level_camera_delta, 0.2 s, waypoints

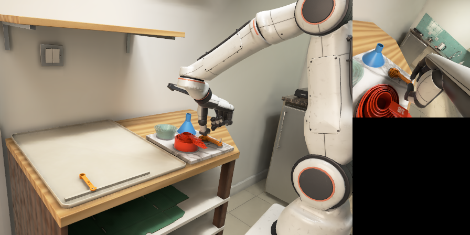R 173 365 1008, 13 98 13, 69 -19 70, 4, tips 25 48 154, 26 85 156, 9 61 104, -14 57 93, -30 56 84. Base. Camera 1328, 3 30 95, 100 -9 0

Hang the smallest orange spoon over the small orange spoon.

R465496471500500500498t500502500i500499500m500500496r500500496l500501497 B500500500
